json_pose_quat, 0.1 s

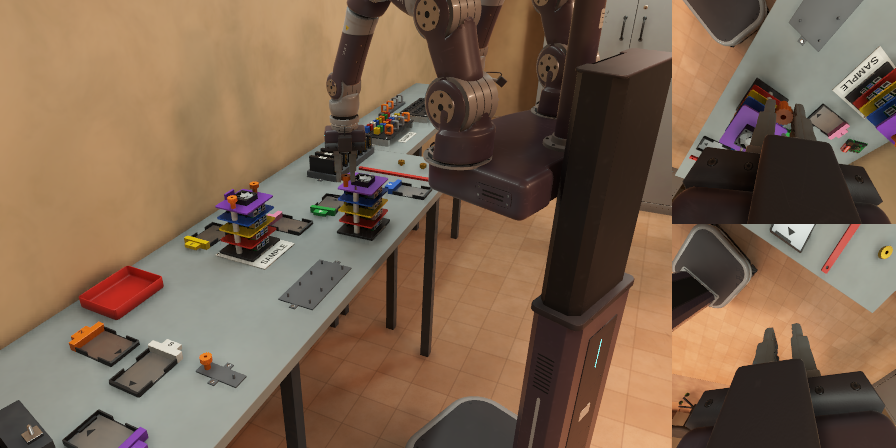R 391 -294 1067, 0 0 -100, 87 -50 0, 21. L 400 176 1058, 0 1 -100, 67 75 1, 23. Base. Camera -554 1022 1604, 67 -57 -47, -66 -75 -4
{"right": {"position": [0.391, -0.294, 1.067], "rotation": [0.000, 0.865, 0.502, 0.000], "gripper": 0.021}, "left": {"position": [0.400, 0.176, 1.058], "rotation": [0.004, -0.357, -0.934, -0.005], "gripper": 0.023}, "base": [0.000, 0.000, 0.000]}

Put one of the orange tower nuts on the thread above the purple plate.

{"right": {"rotation": [0.000, 0.865, 0.502, 0.001]}, "left": {"position": [0.420, 0.128, 1.055], "rotation": [0.002, -0.334, -0.943, -0.001], "gripper": 0.000}}
